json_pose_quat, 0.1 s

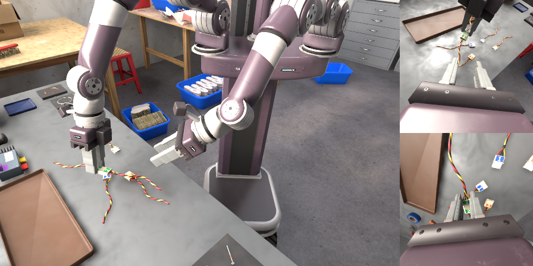R 487 -484 75, 18 -8 -98, -95 24 -19, 20. L 480 -314 115, 1 -82 -57, -100 0 -1, 38. Camera 967 -195 542, -81 -3 -59, -4 100 1
{"right": {"position": [0.487, -0.484, 0.075], "rotation": [0.048, -0.609, 0.787, -0.085], "gripper": 0.020}, "left": {"position": [0.480, -0.314, 0.115], "rotation": [0.326, 0.625, -0.626, 0.333], "gripper": 0.038}}

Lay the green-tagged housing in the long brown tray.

{"right": {"position": [0.518, -0.529, 0.076], "rotation": [0.066, -0.534, 0.831, -0.141], "gripper": 0.000}}
